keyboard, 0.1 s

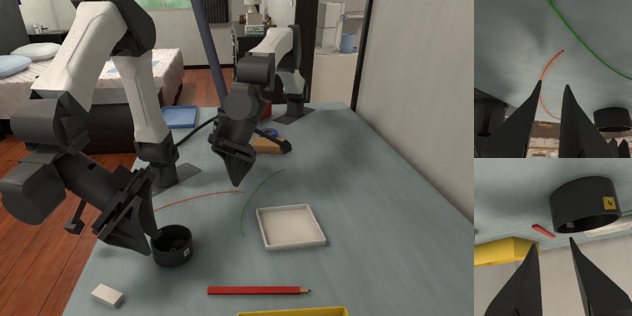R -160 378 404, 76 65 -9, 12 -1 99, 35. L -13 403 633, -45 87 -18, 23 -8 -97, 25. Camera 441, -1 48 88, 100 3 0

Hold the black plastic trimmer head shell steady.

-
